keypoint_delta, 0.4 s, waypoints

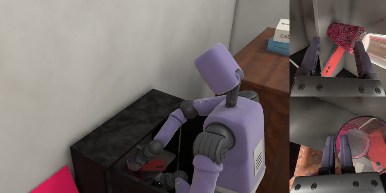R -66 961 1005, -60 74 30, 20 -22 95, 8. L 15 1022 922, -69 62 36, -46 -77 44, 51. Camera 1584, 0 52 85, 100 1 0

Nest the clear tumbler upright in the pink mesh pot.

R495499500499495512497498497 L500500500
